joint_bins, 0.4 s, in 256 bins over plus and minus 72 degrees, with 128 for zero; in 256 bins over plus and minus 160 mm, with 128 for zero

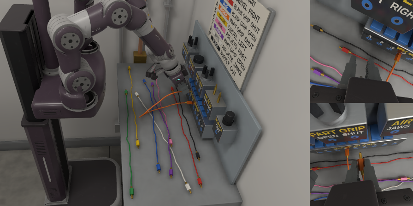R joints -20 -6 65 82 -45 13 58, 496 -69 182, 53 2 -85, 6 -100 1, 15. L joints -23 7 57 90 -95 20 131, 481 95 124, 53 14 -83, 29 -96 2, 24. Torso joints 782. Base. Camera 175 -955 888, 16 74 -65, 99 -13 9

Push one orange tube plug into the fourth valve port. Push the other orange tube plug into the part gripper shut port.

127 133 131 118 130 129 127 1 134 129 119 139 133 127 126 64 131 128 128 128
